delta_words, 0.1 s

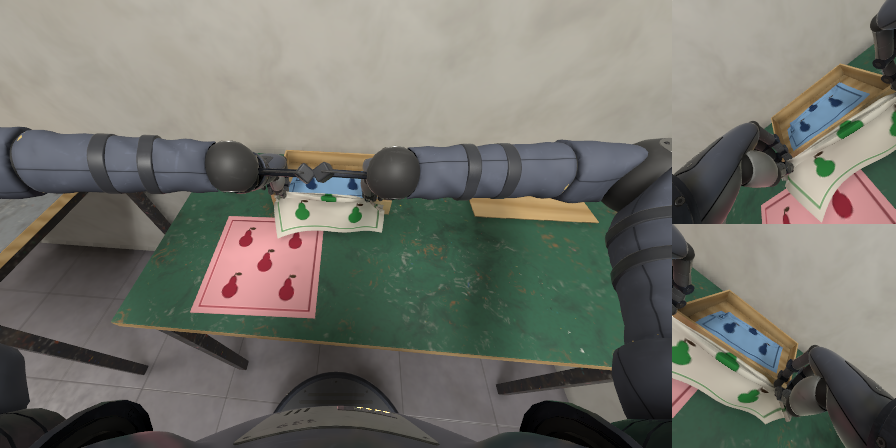R 74 405 395, 1 99 14, 8 -14 99, 0, tips 17 44 122, 23 54 125, 2 46 125, -13 47 122, -27 49 109. L -124 407 409, 1 99 14, -8 14 -99, 0, tips 17 -45 124, 21 -59 125, 4 -50 125, -12 -49 121, -28 -51 109. Base. Head 0 52. Camera 557, 0 79 61, 100 0 0

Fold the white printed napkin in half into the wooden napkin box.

R down 4 away 8t502522489i497486494m502492496l500500500 L down 4 away 8 open 1t502472486i499516494m501508496r500500500l500500500 B500500500
